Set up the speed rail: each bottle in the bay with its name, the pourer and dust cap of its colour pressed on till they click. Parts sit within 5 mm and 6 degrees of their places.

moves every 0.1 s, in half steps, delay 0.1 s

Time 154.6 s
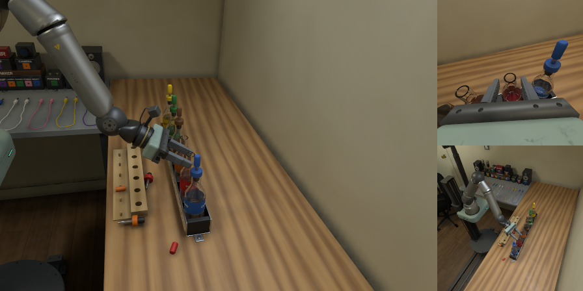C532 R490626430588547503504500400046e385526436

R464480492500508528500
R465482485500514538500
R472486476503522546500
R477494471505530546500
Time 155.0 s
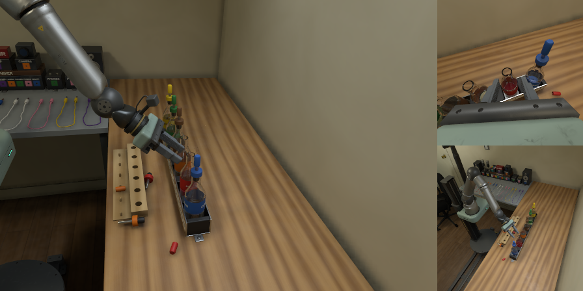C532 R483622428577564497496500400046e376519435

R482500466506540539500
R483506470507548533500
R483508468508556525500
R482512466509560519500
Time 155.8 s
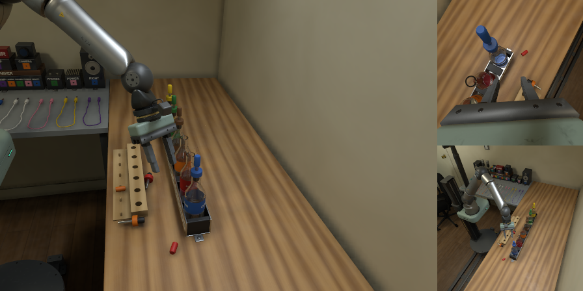C532 R474624415529591471429500430046e381526451

R473516480516558510500
R472516480517558507470
R469516483517560505500
R469518483519560503500
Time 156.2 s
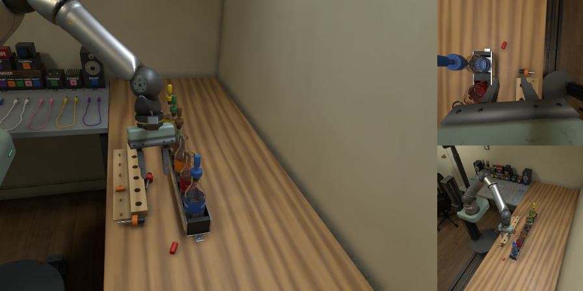C532 R468628410509596474405500469046e386531452

R470518487518558501500
R469518485518558499500
R470518489520560497500
R472518488519560495500
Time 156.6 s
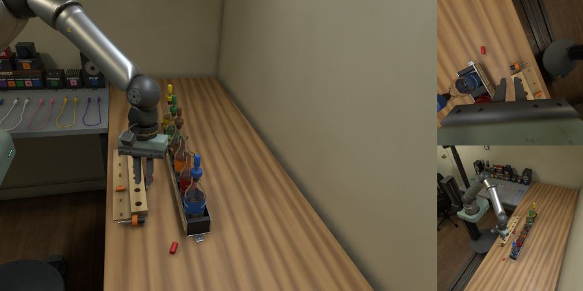C532 R461632407498599486401500514016e389532449

R470518491517558493500
R470518491517558491500
R472520490515560490500
R474522490514560488500
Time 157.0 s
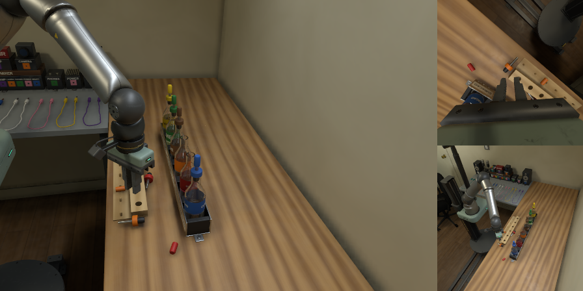C532 R454636404500600501418500557016e389530445

R474524492512558486500
R474524492510558484500
R479528497508556485500
R485530496506550485500
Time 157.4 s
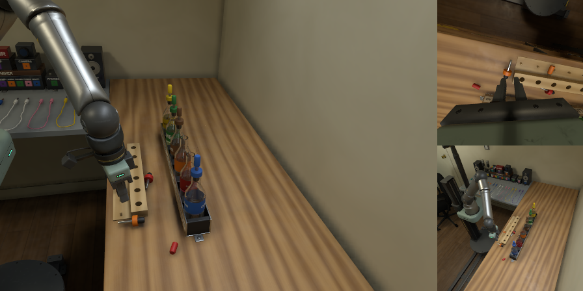C532 R449641402513599507452500588016e386527443

R491532497504538487500
R496528499503526491500
R500522502501514496500
R502514502500506498500
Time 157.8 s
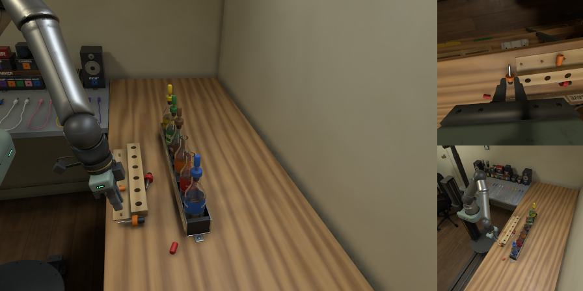C532 R446648402524597505480500598016e385527442

R502508500
hold
hold
hold
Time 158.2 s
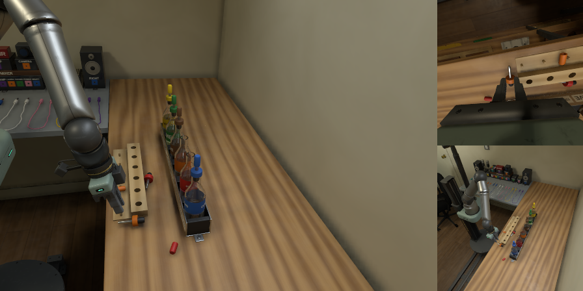C532 R447650402525597504483500599016e387527441

hold
R504512501
R508526501500498500500
R512538500
R512546502
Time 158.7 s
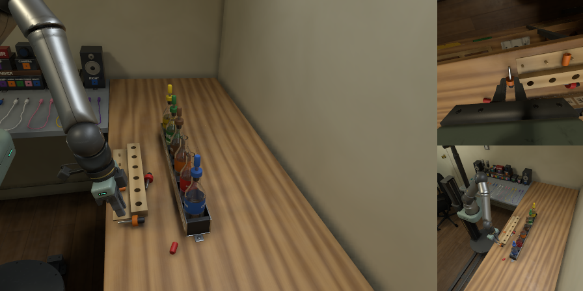C532 R448654402525597505482500598016e389529441

R512546502500500498500
R510540500
R506526501
R504514501
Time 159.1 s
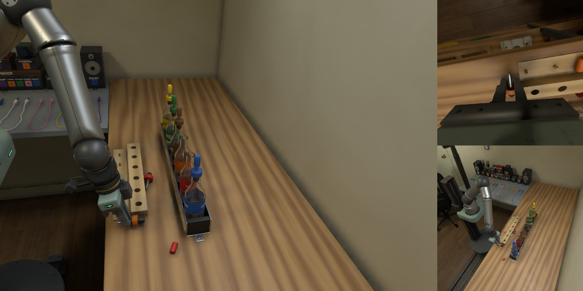C532 R450663402526597505482500598016e395535439

R502506500
hold
hold
R500500502500500500484
hold
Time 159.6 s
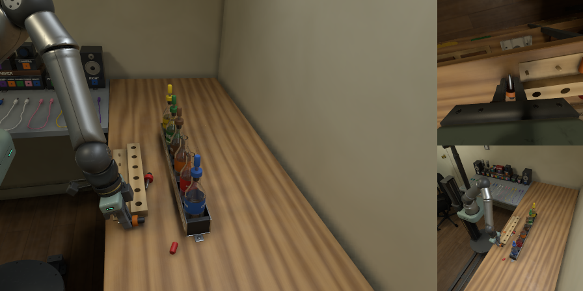C532 R451664402526597504482500598016e397536439

hold
hold
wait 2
R498494500
R496488499500498500500
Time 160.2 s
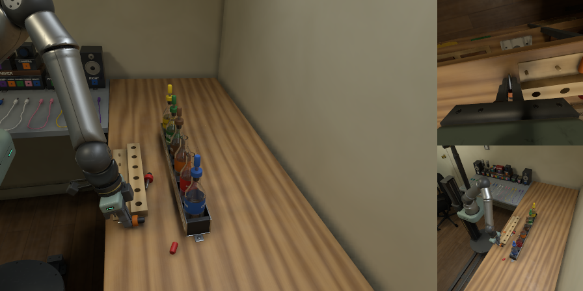C532 R451664402526597504482500598008e397536439

R494476499500494502500
R494466501499488504500
R495456507497478507500
R498452511498466511500
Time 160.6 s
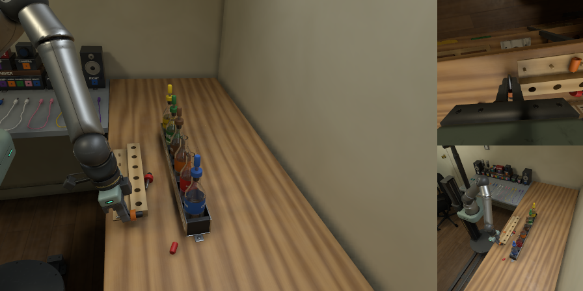C532 R450658403523597506475500597008e394533440

R505454515496454515500
R509458519492444515500
R511460520490440516500
R512462522488440514500
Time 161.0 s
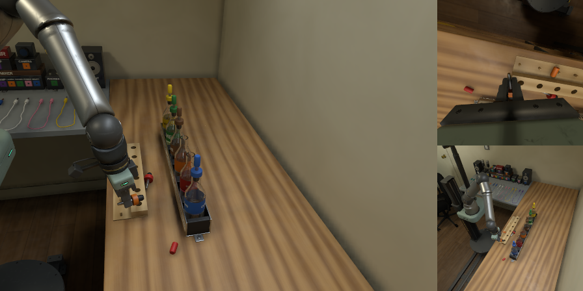C532 R451648406511599507441500581008e390531443

R516464524486442512500
R516464526485442510500
R516466524485440510500
R518466523485440508500
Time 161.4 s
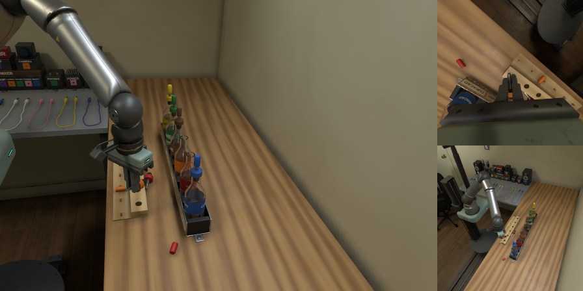C532 R454640412500600499412500547008e388531447

R520466525483440505500e486496529
R518466525482442503500
R519466527482442501500
R521466527482440499500
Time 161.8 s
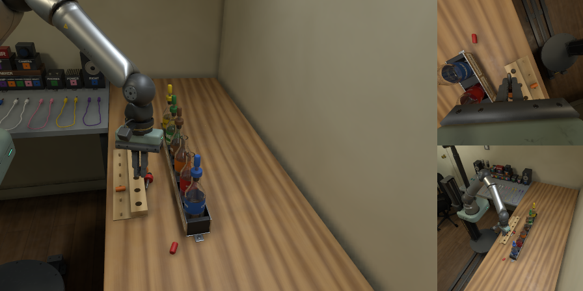C532 R458632417500599485400500502008e385530453

R523466527483440497500
R523468527483442495500
R523468527483442493500
R523468529485440492500
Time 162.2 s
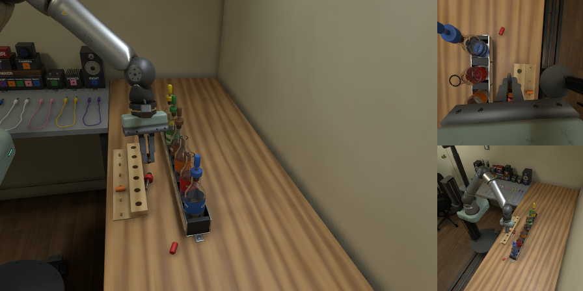C532 R463625423512596474409500457008e379526455

R523468529486442490500
R523468529488442488500
R523468531488440486500
R523468531489440483500
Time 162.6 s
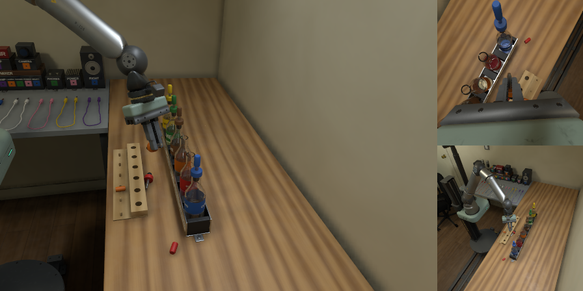C532 R468618430532591474438500422008e371521454

R523468531491442483500
R525468530493444481500
R528470534494446475500
R528470536495452468500
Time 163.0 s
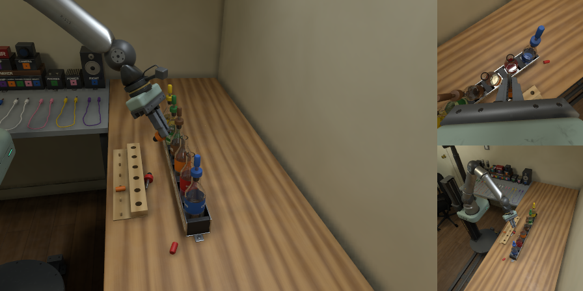C532 R473611437554583488478500403008e365515446

R528470536498460460500
R528472538500468451500
R528476538501476445500
R530484538505482442500
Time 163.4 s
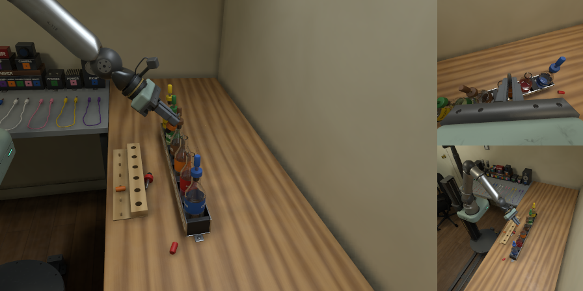C532 R480604445579561505506500400008e362512438

R525496532506486446500
R520510525507488452500
R513520518506492465500
R508524509504496477500
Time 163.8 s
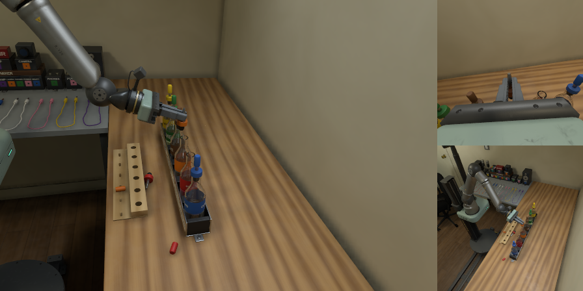C532 R485605452595528516517500401008e371517443

R503520504502498488500
R500516502
R500508500
hold
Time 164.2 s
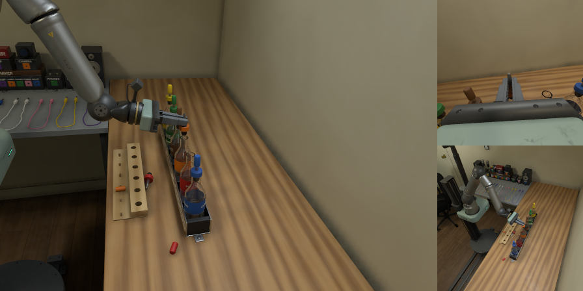C532 R485609452596520518518500402008e378522446

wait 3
R500504502
R500508502
R500516500
R500524500
